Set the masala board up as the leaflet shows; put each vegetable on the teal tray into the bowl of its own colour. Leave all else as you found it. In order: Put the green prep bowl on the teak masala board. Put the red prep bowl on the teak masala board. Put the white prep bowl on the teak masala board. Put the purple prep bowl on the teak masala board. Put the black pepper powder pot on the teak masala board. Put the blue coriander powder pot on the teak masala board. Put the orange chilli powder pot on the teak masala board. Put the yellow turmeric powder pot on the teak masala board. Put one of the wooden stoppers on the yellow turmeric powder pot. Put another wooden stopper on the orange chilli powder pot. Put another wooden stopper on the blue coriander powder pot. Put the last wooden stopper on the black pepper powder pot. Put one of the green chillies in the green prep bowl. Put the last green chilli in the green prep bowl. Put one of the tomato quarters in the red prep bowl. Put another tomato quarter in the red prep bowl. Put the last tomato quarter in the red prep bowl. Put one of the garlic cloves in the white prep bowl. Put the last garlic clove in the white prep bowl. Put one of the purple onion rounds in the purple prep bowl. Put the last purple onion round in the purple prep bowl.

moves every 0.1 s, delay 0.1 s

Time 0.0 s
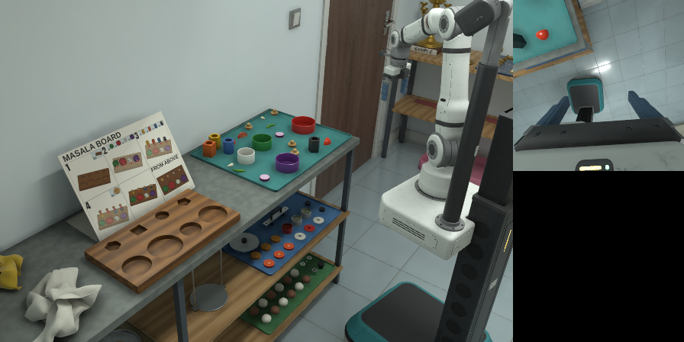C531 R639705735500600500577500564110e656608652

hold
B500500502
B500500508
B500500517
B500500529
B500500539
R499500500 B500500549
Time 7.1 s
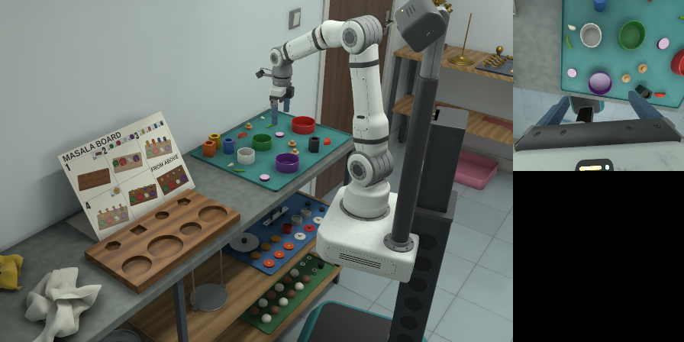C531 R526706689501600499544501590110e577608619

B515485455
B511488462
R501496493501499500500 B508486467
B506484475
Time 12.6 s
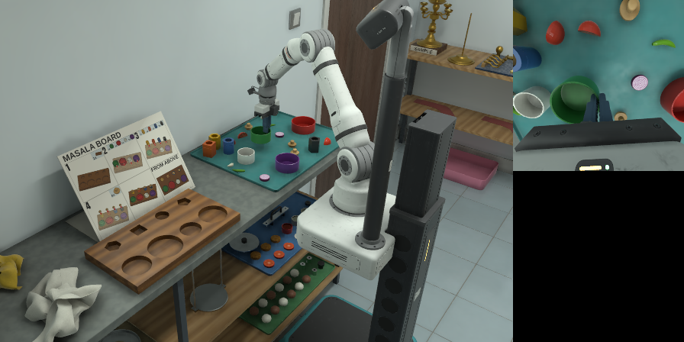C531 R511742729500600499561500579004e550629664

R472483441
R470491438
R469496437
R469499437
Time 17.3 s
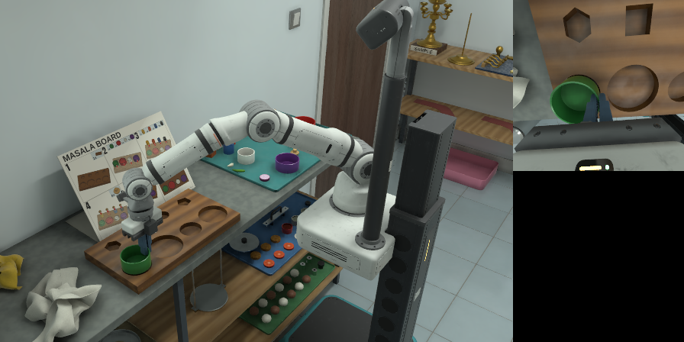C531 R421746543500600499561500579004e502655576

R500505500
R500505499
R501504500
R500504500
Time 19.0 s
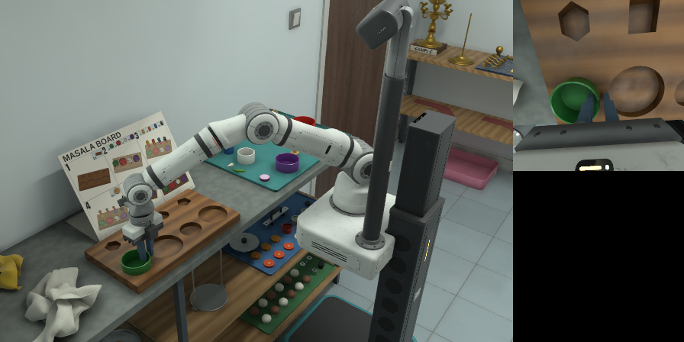C531 R421749543500600499561500579018e501656575

R515476525
R524481541
R531487552
R534492557
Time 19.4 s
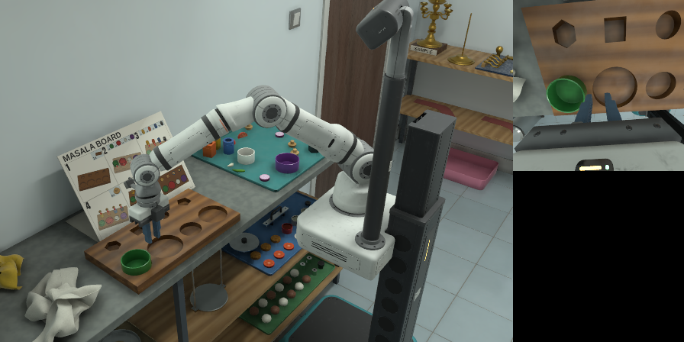C531 R427739553500600499561501579023e508644582

R535496558
R535498558
R535498559
R535499559
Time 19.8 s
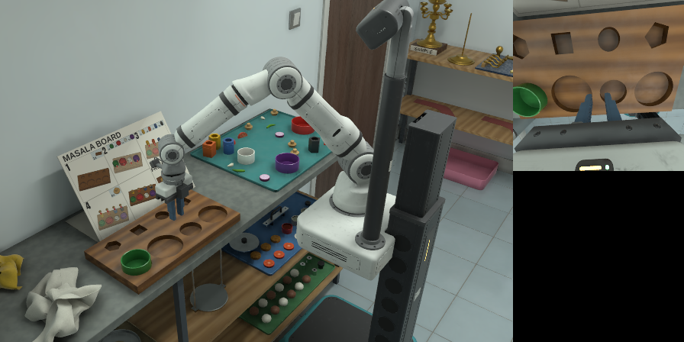C531 R442737577500600499561501579023e519629594

R535499558
R534499558
R534499559
R535499559
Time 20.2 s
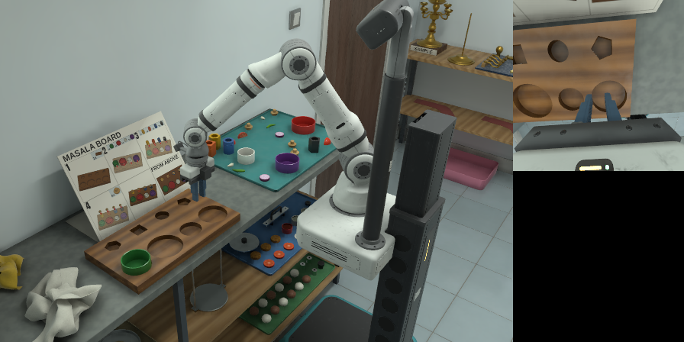C531 R456736602500600499561501579023e530620606

R535499559
R535499558
R534499559
R534499559
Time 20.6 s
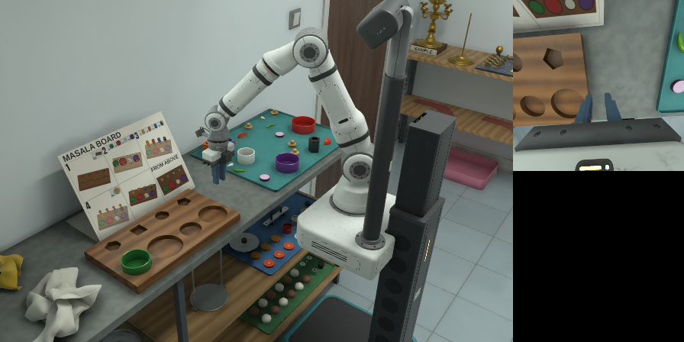C531 R471736627500600499561501579023e540615615

R534499559
R534499559
R534499559
R534499560
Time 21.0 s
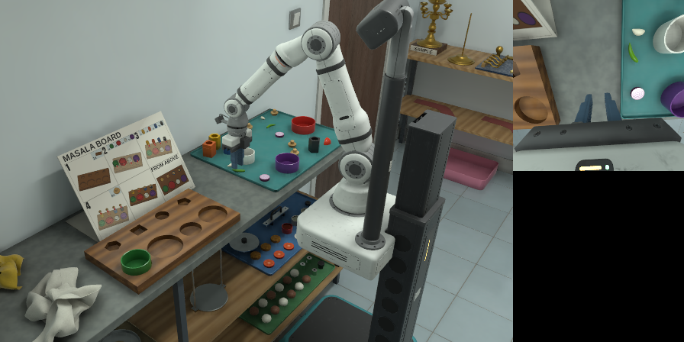C531 R486736651500600499561501579023e548613624

R535499560
R535499559
R534499559
R534499560
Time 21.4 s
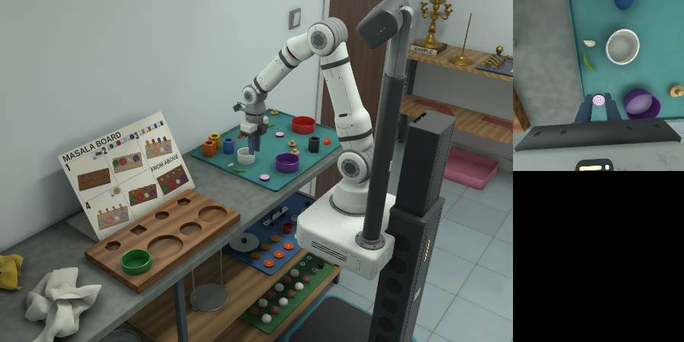C531 R501735676500600498561501579023e554613632

R534500560
R535499560
R535499560
R535499561
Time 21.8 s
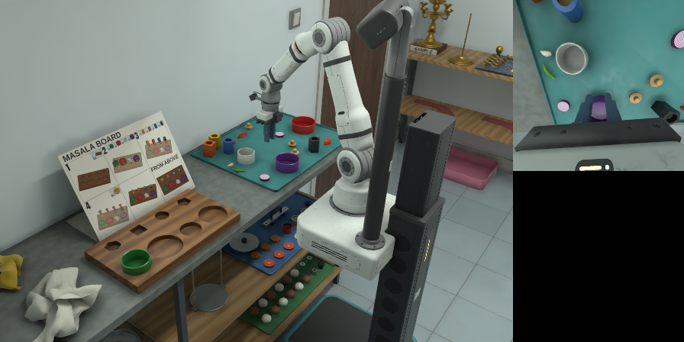C531 R516735700500600498561501579023e557615644

R534499561
R534499560
R535499560
R535499560
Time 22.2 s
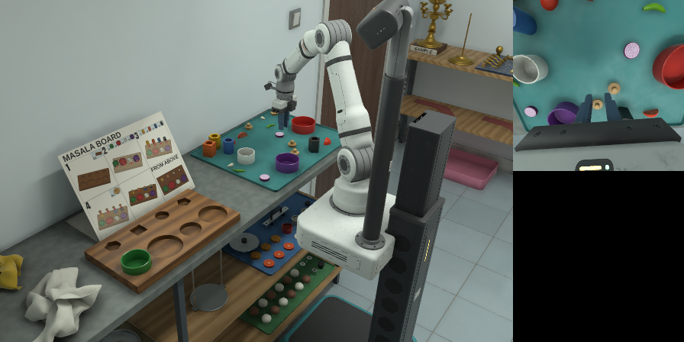C531 R531735725500600499561501579023e561621657

R535500560
R535501560
R535502560
R534505558
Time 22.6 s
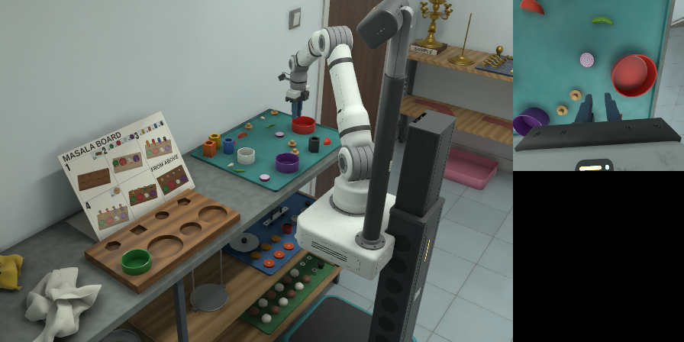C531 R546734750500600499561501579023e566630672

R532508555
R526513544
R518516532
R509515517
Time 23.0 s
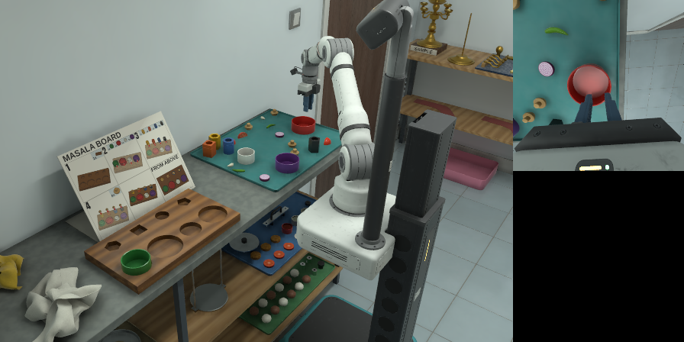C531 R559738772500600498561501579023e572645687

R503511506
R500505501
R500502500501500500500
R500501500
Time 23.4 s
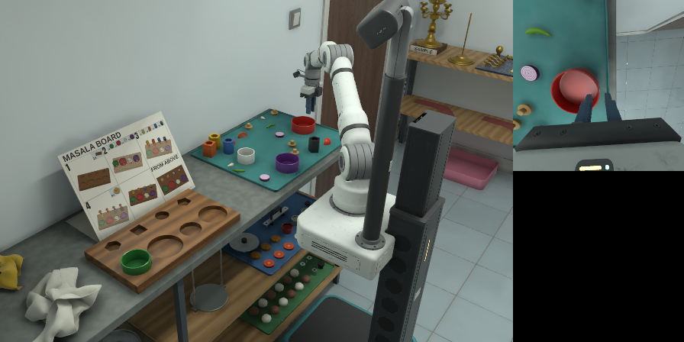C531 R562742777500600499561501579023e572650691

hold
hold
R500508500
R500516500
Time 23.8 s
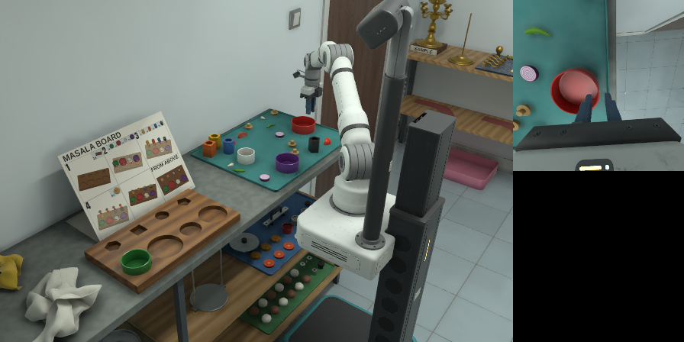C531 R562743777500600500561500579023e572650691

R500521500500499500500
R500520501
R500516500
R500511500
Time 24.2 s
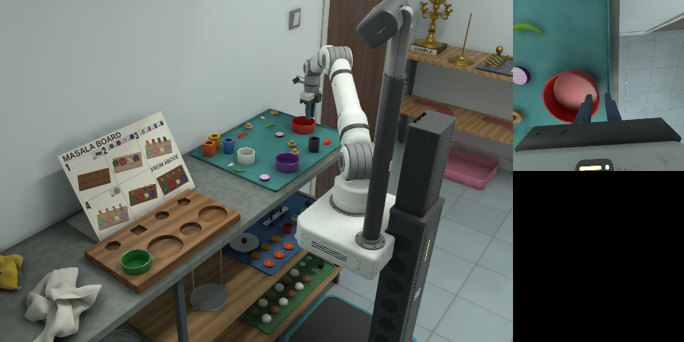C531 R562750777500600500561500580023e572653693

R500505500
hold
hold
R500500500500500500478
hold
